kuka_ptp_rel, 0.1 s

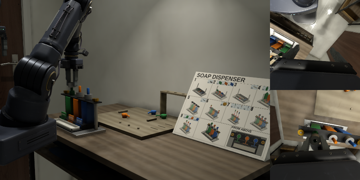R joints -14 41 13 86 -29 66 -128, 497 -58 976, -1 0 -100, -24 -97 0, 35. L joints -25 -8 -8 110 -20 85 20, 311 231 1123, 0 0 -100, 0 100 0, 110. Torso joints 518. Base. Camera -790 -903 1192, 92 37 -16, 37 -93 0

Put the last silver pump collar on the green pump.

R: PTP_REL {A1 0.06, A2 0.19, A3 -0.06, A4 0.17, A5 -0.10, A6 -0.36, A7 0.08}
R: GRIP(30.0)
